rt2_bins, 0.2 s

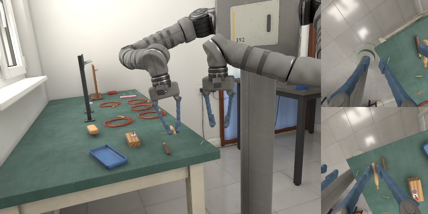R 456 -190 83, -4 17 -99, 62 -77 -16, 10. L 365 -56 93, -1 0 -100, 13 -99 0, 30. Camera 1142 213 367, -81 -53 -24, -53 85 -8

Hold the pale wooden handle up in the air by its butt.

0 138 113 138 145 137 84 255 123 100 110 128 128 128 193
